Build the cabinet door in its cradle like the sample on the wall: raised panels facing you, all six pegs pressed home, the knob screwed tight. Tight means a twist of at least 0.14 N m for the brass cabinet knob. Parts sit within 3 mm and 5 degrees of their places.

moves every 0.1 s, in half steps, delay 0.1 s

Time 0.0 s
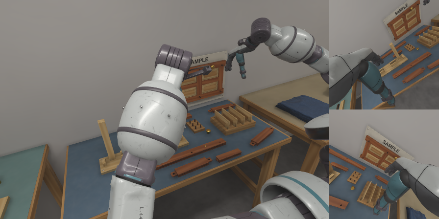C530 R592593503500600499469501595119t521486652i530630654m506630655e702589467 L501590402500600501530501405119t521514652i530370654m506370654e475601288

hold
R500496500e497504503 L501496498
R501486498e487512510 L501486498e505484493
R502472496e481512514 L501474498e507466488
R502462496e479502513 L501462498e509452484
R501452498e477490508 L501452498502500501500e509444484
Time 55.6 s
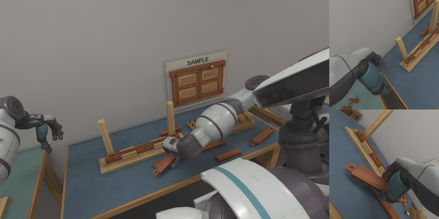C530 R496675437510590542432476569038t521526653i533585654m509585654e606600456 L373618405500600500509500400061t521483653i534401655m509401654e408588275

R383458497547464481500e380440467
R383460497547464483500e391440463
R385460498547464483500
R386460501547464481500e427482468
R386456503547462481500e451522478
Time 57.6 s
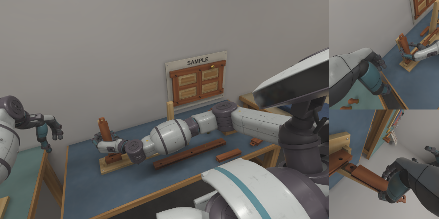C530 R411647449463501593407500463038t521526653i533585654m509585654e562621437 L373618405500600500508500400061t521483653i534401655m509401654e408589275

hold
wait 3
R494508504498496499500e503510499
R487516507497492496500e506522496
R489520508e505528494
R496518504e505528494
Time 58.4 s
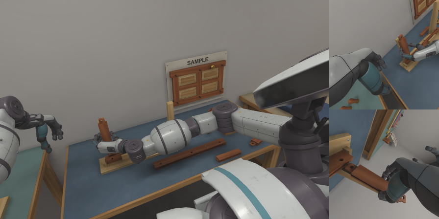C530 R409649449460502592408501460038t521526653i533585654m509585654e563624437 L373618405500600500509500400061t521483653i534401655m509401654e408589275

R500516500e504530493
R500514500e506532492
R499512502e504532491
R502516501e504532491
R502518501e504526493
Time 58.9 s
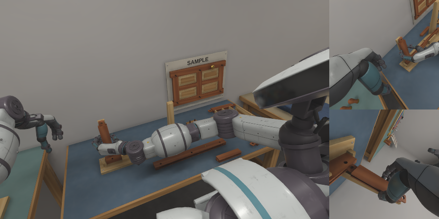C530 R409653450459503591409501459038t521526653i533585654m509585654e564631435 L373618405500600500509500400061t521483653i534401655m509401654e408588275

R499520502
R499520502
R500520500
R500516500
Rt501526494i499487497m499487495
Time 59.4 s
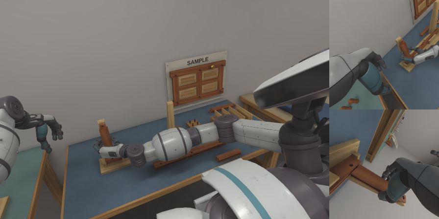C530 R409658450459503591409501459038t521526653i533585654m509585654e565637433 L373618405500600500509500400061t521483653i534401655m509401654e408589275

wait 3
Rt501513498i500493499m500493498
Rt501500500i500501500m500500501
Rt500499500m500501500
Ri500501500
Ri500501500m500501499
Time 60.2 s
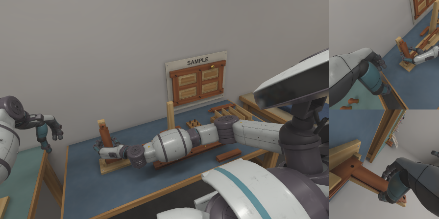C530 R409659450459503591409501459042t520524653i533587655m508586655e564637433 L373618405500600500509500400061t521483653i534401655m509401654e408589275

Rt501500500i500501500
R500500500t501496500i500505500m500505500
Rt501492500i500509500m500511500
Rt501490500i500511500m500512500
Rt501494500i500508500m501509500
Rt500498500
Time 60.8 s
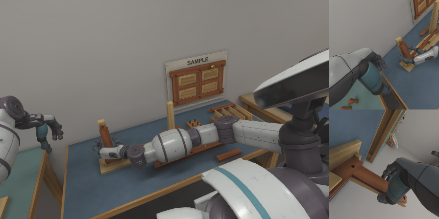C530 R409659450459503591409501459059t521517653i534596655m508597654e564637433 L373618405500600500509500400061t521483653i534401655m509401654e408589275

Ri500502500
Rt500501500
hold
R506498487
R519492462
R527470451496504503500e510496507
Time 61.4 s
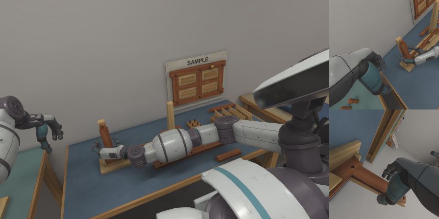C530 R409659448459503591409501459065t521515653i534600655m509601654e565637433 L373618405500600500508500400061t521483653i534401655m509401654e408589275

R529434461489510504500e504478511
R547422483481516506500e517476520
R587448505477518506500e553496529
R620478524477520506500e583516535
R634490531477520506500e597526533
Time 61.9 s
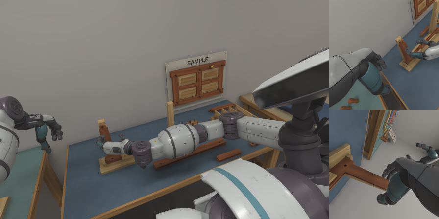C530 R425646442468514594405493469065t521515653i534601655m509601654e571635437 L372618405501600500509500400061t521483653i534401655m509401654e408588275

R636498528477520506500e597526529
R636498528479520507500e599522525
R634498527477522506500e600520519
R633498529477522506500e600520514
R635496530477522506500e600516510
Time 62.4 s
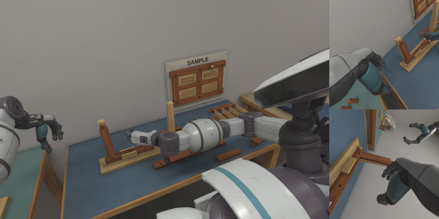C530 R460646449483532593402483487065t521515653i534601655m509601654e597641445 L373618405500600500509500400061t521483653i534401655m509401654e408589275

R637500531477520506500e604516507
R635496530477520506500e606510504
R635498530478520504500e607506500
R635498530478522504500e609500497
R637500531478522504500e614498492
